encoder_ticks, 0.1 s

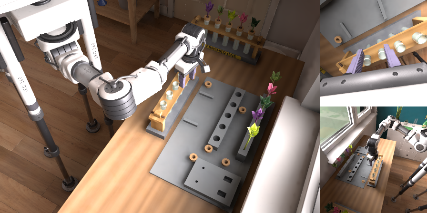R joints 5 104 -88 115 104 -86 99, 496 354 951, 0 -1 -100, 20 -98 1, 48. Torso joints 622. Base. Camera 1083 -234 1880, -47 37 -80, 60 80 1
2100,3233,1049,3362,3230,1066,3176,48,622,0,0,2048

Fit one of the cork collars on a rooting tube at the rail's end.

1999,3228,1015,3269,3220,1077,3248,48,623,0,0,2048
